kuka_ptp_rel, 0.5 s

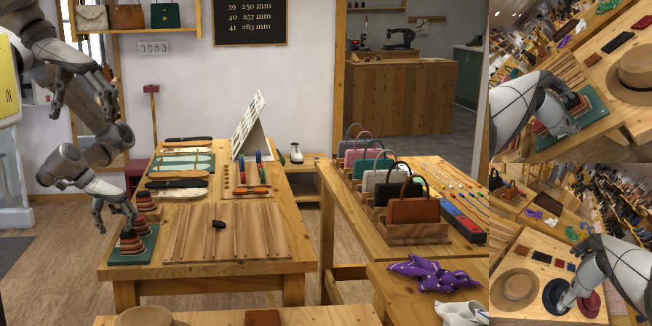R joints 59 69 -25 122 -111 99 -125, 526 -240 1337, 0 0 -100, 100 0 0, 104, tips 9 -10 133, 25 112 135, 7 113 135, -11 113 131. L joints 26 30 -87 124 -11 -106 107, 391 72 945, 5 0 -100, -96 -27 -5, 52, tips 13 -16 134, 25 -84 135, 7 -84 134, -11 -43 71. Torso joints 932. Base. Camera 1045 -1108 1521, -22 93 -29, 97 22 -3

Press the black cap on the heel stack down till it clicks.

R: PTP_REL {A1 -0.11, A2 0.36, A3 0.34, A4 0.93, A5 0.29, A6 0.19, A7 0.62}
L: PTP_REL {A1 3.24, A2 7.73, A3 6.50, A4 3.57, A5 8.38, A6 4.47, A7 -3.18}
L: GRIP(56.2)
L: SET_index({index_x -0.6, index_y 0.7, index_z -0.6})
L: SET_middle({middle_x 0.0, middle_y 1.2, middle_z -1.4})
SET_torso({t1 1.2})
